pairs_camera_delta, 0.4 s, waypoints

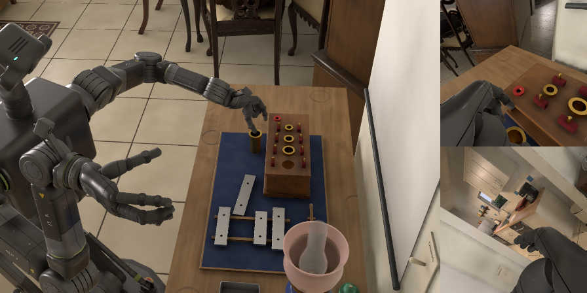R -103 54 833, 97 -20 12, 23 71 -66, 96, tips 15 -12 123, 21 106 124, 4 106 125, -13 107 122, -28 104 102. L 135 -80 1674, 41 81 42, -54 59 -60, 38, tips 15 -10 124, 15 -83 126, 7 -44 74, -10 -41 65, -22 -40 58. Base. Camera 1233, -5 -73 -68

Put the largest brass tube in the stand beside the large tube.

R: position x=+0 y=+0 z=+0 rotation rx=+0.1 ry=+0.0 rz=+0.2 | L: position x=-16 y=+14 z=+17 rotation rx=+0.1 ry=-0.1 rz=+0.0 grip=-1 thumb thumb_x=+0 thumb_y=+0 thumb_z=+0 index index_x=+0 index_y=+0 index_z=+0 middle middle_x=+0 middle_y=+0 middle_z=+0 little little_x=+1 little_y=+1 little_z=+1 | base forward=+0 left=+0 turn_left=+0.0
